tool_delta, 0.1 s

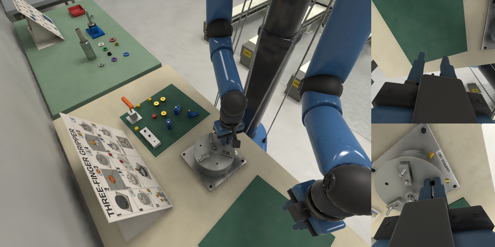R 124 669 382, 0 100 0, 96 0 27, 9. L 246 540 90, 0 100 0, -26 0 97, 35. Base. Camera 763, -4 82 57, 100 5 0

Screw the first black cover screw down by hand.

R500500499500500500515 L500500500 B500500500
